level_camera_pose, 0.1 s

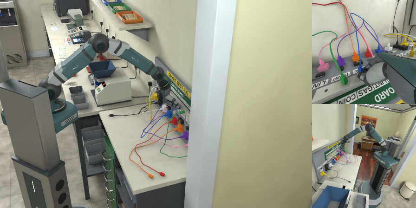R 134 942 1626, 79 54 -28, -30 75 59, 0, tips 26 45 121, 15 64 126, 7 45 62. Base. Camera 2007, 0 50 87, 100 0 0
R533736656579554472470575559000t500500500i500500500m500500500 B500500500

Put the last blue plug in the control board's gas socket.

R535736655581552472472576559000t493524487i507464483
